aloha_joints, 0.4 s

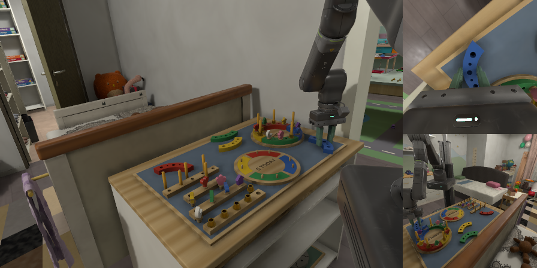R joints -15 71 72 0 37 -11, 627 87 25, 0 0 -100, -45 89 0, 31. Torso joints 421. Base. Camera -276 232 439, 87 32 -39, 31 -95 -9
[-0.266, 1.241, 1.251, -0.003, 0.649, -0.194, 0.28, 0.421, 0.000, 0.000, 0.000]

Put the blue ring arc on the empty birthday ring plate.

[-0.268, 1.231, 1.255, -0.004, 0.656, -0.192, 0.19, 0.421, 0.000, 0.000, 0.000]
